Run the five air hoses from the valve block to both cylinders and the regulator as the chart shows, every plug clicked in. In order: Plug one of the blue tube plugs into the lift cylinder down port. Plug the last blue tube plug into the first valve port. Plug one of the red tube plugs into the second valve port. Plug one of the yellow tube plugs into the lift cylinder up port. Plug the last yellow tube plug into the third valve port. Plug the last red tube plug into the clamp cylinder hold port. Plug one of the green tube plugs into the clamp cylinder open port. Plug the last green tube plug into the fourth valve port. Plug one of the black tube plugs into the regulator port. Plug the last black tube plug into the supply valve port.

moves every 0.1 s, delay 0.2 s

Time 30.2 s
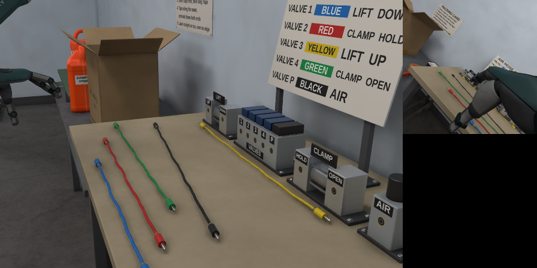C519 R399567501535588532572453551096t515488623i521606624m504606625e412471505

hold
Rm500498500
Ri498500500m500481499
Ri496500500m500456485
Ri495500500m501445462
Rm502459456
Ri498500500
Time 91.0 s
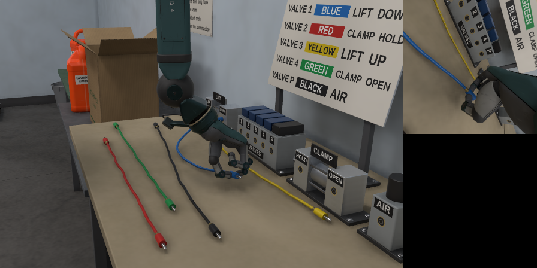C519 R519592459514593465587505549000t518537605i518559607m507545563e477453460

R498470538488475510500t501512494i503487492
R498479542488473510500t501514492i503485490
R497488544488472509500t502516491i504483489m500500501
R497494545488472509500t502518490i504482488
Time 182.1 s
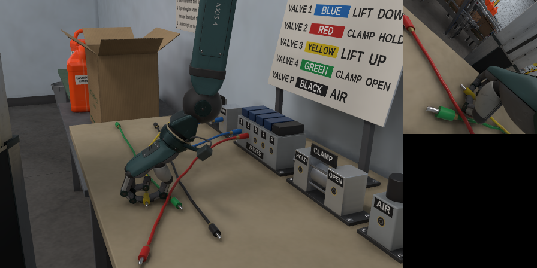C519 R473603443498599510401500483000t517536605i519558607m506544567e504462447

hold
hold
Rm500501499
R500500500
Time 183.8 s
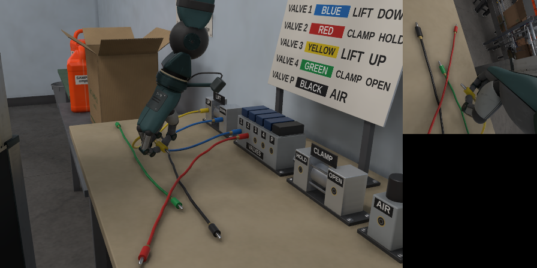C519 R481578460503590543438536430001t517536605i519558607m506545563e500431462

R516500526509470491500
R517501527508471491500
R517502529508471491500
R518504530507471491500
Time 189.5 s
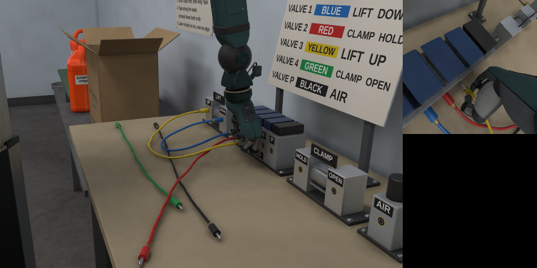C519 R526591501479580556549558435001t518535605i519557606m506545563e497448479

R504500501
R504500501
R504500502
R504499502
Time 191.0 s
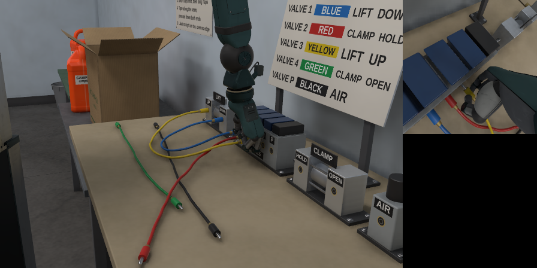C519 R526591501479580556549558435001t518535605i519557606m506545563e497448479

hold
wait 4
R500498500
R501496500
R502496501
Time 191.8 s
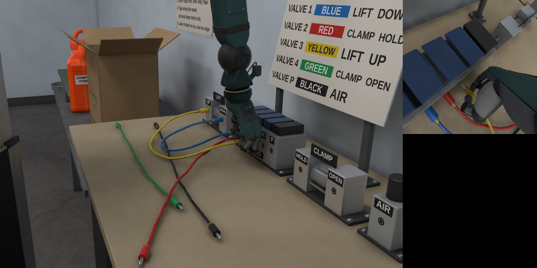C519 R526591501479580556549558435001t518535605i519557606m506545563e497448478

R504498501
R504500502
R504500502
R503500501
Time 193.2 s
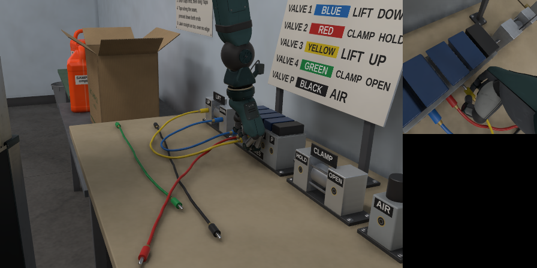C519 R527590502479580556548558435001t518535605i519557606m506545563e497448478

R494500497
hold
hold
hold
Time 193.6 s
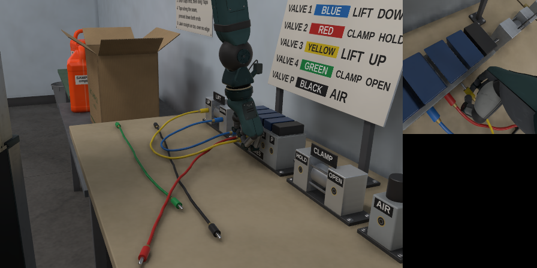C519 R526590501479580556549558435001t518535606i519557606m506545563e497447478

hold
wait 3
R500502500
R500505500
R501506500
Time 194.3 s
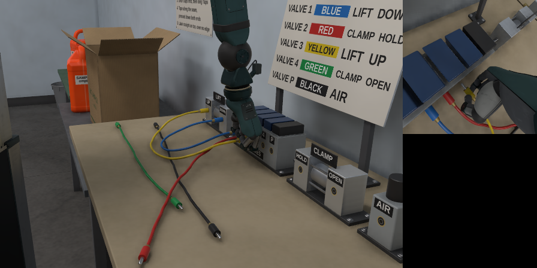C519 R526590501479580556549558435001t518535606i519557606m506545563e497447478

R502505500
R503503500
R503501501
R504500502
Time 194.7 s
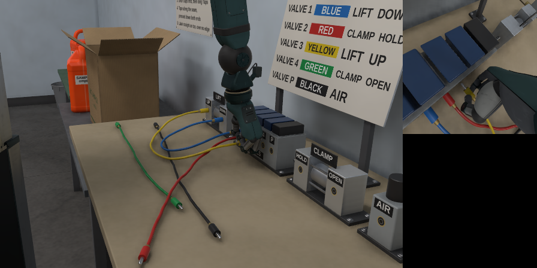C519 R526592501478580556549558435001t518535606i519557606m506545563e498449478

R504500502
R504500501
R503500501
hold
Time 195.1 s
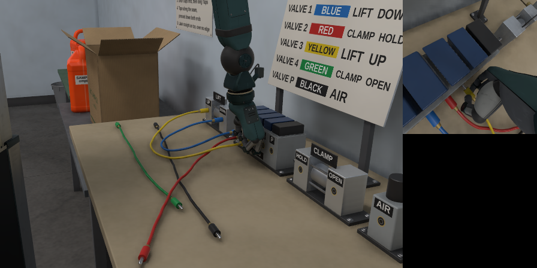C519 R528593502479580556549558435001t518535606i519557606m506545563e498450478

hold
hold
hold
hold
hold
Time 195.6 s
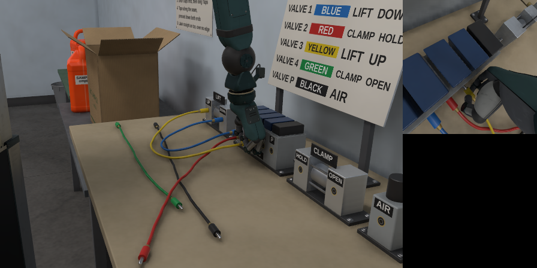C519 R528593502479580556549558435001t518535606i519557606m506545563e498450478

R502500500
R504500501
R506500502
R508499503
R510498504
R510498504t506518490i504484490
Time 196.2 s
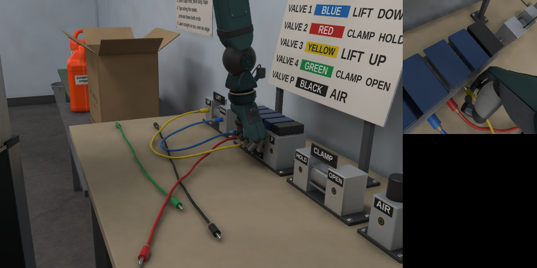C519 R529593502478580556549558435001t517535606i519557606m506545563e498451478

Rt505514493i503487493
R504499502500500500500t501505498i501495498
R502499501t499499500i500501500
R501500501t499497501i500503500
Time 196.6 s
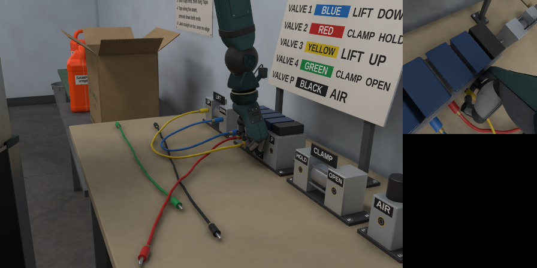C519 R530593502479580556548558435002t518535606i519557606m506545563e498451478

R500500501500500500500t499496500i500503500
R498499499499503503500
R495498497498505505500t500499499
R494498496498507506500t500500499
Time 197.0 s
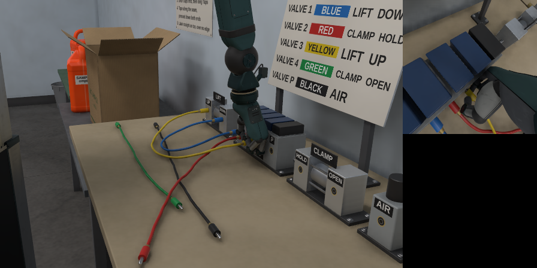C519 R530593502479580556548558434007t517531607i518560607m506545563e498451478

R493498496498507506500
R493498496497507507500
R493498497497506506500i500501500m500500502
R496498498498504504500i499502500m500499505
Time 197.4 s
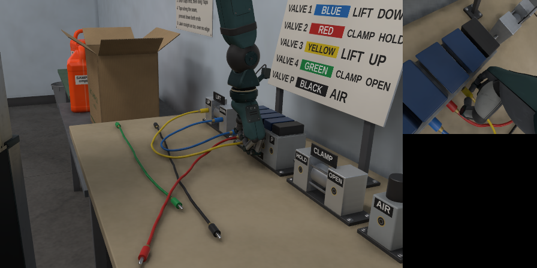C519 R527592501478580556536560429008t517530606i518561607m506545563e498450478

R498499499t500500501i499502501m500498507
Rm500499507
R500500500500500500500t500504501i500496501m500500507
R500500500t501505500
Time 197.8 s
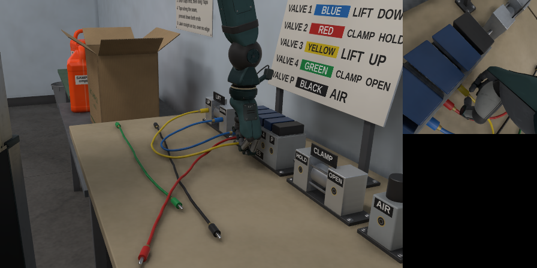C519 R525591500476580555529560426008t517530606i518563607m506543569e498449478

Ri501495500
Ri501495500
Rt500502500i501495500
Rt500497500i501495500
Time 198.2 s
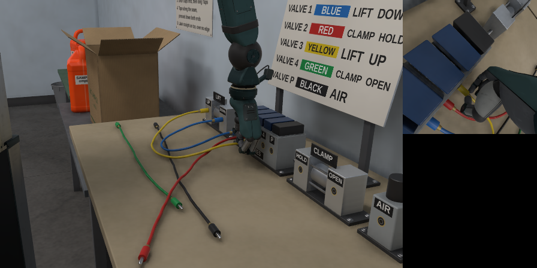C519 R525591500476580555529560426002t518534606i518558608m506544574e498449478

Rt500501498i500497498m500500499
Rt501507495i501493494m500500497
Rt502514493i502490492
Rt501510496i502491495m500500497
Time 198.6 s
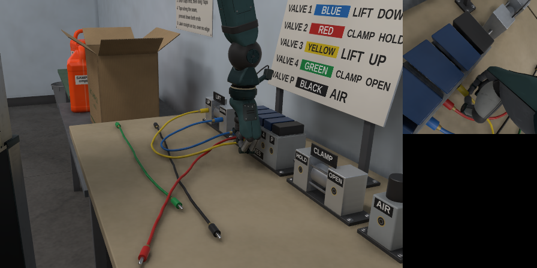C519 R525591500476580555529560426000t518534606i519554608m506544574e498449478

Ri502492496m500500497
Rm500500497
Rt501510495i501490494m500500497
Rt501512493i500488492m500500497
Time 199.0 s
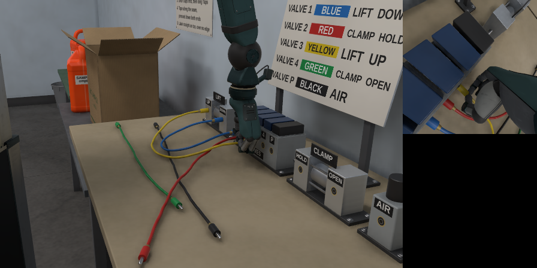C519 R525591500476580555529560426000t518536606i521554608m506544570e498449478

Rt501514492i499486491m500500497
R504499502t502516491i501484489m500500497
R505499502m500500497
R508499503i503484489
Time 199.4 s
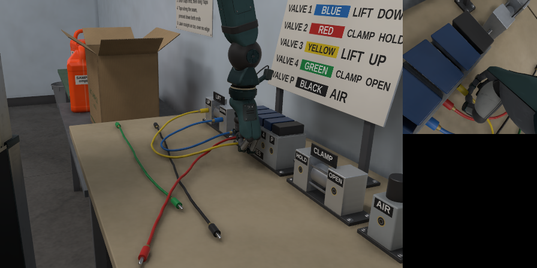C519 R525591500476580555529560426000t517537606i520554608m506544566e498449478

R511499504t504519489i504482487m500501498
R513498505t505520487i505480485
R515497507t505520487
R516497507t505520487
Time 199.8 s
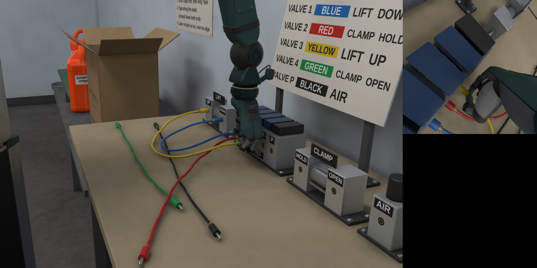C519 R526591500476580555529560425000t516538606i519554609m507544563e498450478

R515498507i505479484
hold
R514498506
R508500504
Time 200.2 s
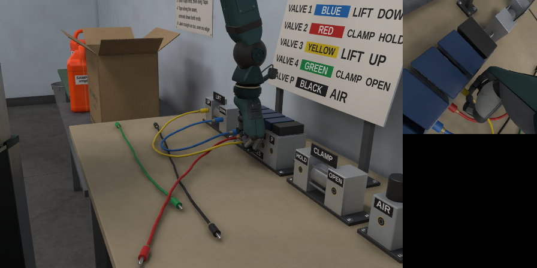C519 R528591501476580555528560425000t516538606i519554609m507545563e498451478

R501501501
R496502499
R493502498
hold
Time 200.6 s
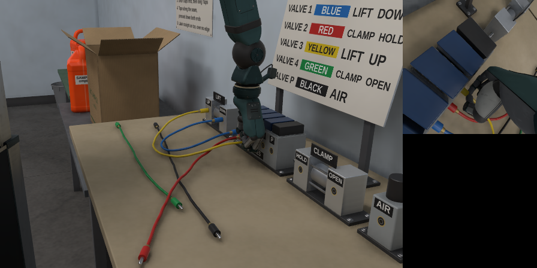C519 R528591501477580556529560426000t516538606i519554609m507545563e498449478

hold
hold
R499499499500500500500 B500500500
hold
hold
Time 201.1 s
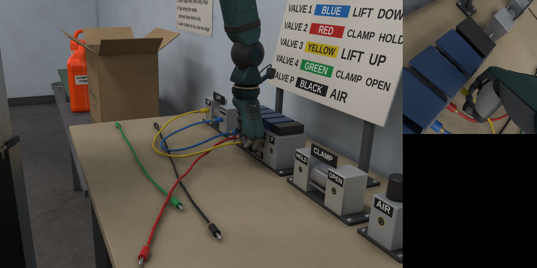C519 R527591500477580556530560426000t516538606i519553609m507545563e498449478

R499500500
R500500500
hold
hold
hold
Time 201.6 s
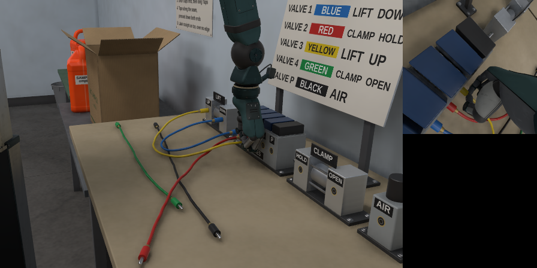C519 R527591500477580556530560426000t516538606i519553609m507545563e498449478

hold
R498500499t504518488i504482486m500500501
R495502499t503508496i502494493m500499505
R494502499t501495500i499508498m500499509
Rt501490501i498513499m500501508
R497501499t500488502i498514500m500500506
Ri499508501m500500504
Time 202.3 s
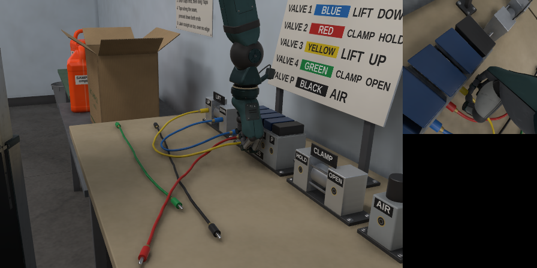C519 R526591500477580556529560426000t518536605i519557606m507544569e498449478

Rt500497500i500502501
hold
hold
hold
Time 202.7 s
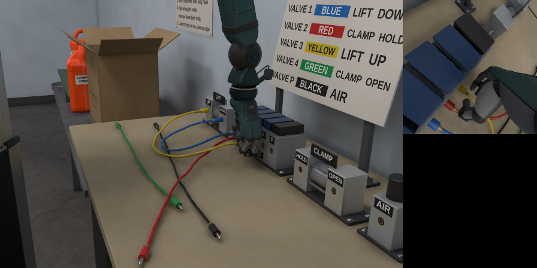C519 R526591500477580556530560426014t518526607i518567608m507544574e498449478

R501496498t500501500
R502489494500501500500
R502480486500500499500
R501474478501497498500
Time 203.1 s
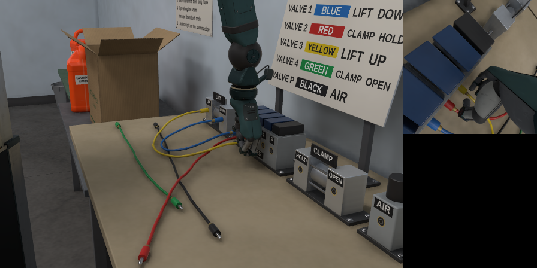C519 R526590500477580556530560426014t518527607i518567608m507544575e498447478

R495473467501493496500
R485476457501489494500
R476482451501486492500
R473487449500484490500
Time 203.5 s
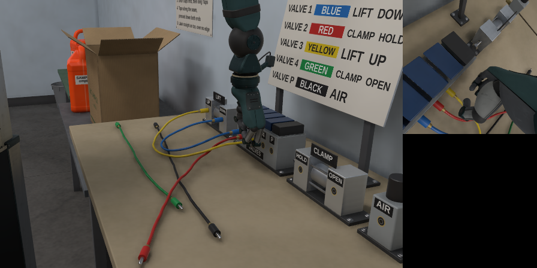C519 R525580489477580555537560429013t518527607i518567608m507544575e499435469

R472492449498483490500
R472495450496482489500
R472497451495482489500
R472498451493482489500
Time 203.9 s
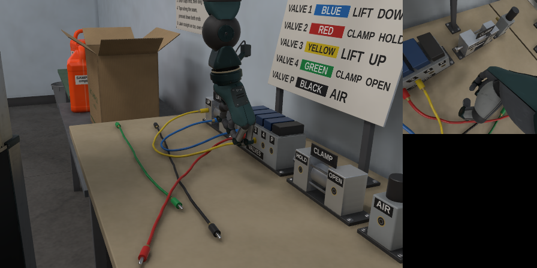C519 R514575468477584549560552439013t518527607i518567608m507544575e501429455

R472498451490482489500
R473499452488482489500
R472500451486483490500
R472501451484485491500
